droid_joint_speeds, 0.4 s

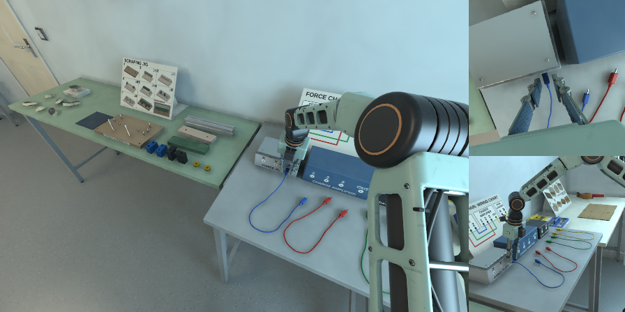R joints -32 48 13 78 -21 45 38, 540 399 926, 21 5 -98, 27 -96 0, 29. Torso joints 380. Base. Camera -18 190 1521, 54 48 -69, 67 -75 0

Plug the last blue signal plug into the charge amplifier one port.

[-0.03, -0.40, -0.21, 0.72, 0.05, -0.30, 0.50, 0.79, 0.000, 0.000, 0.000, 0.000]
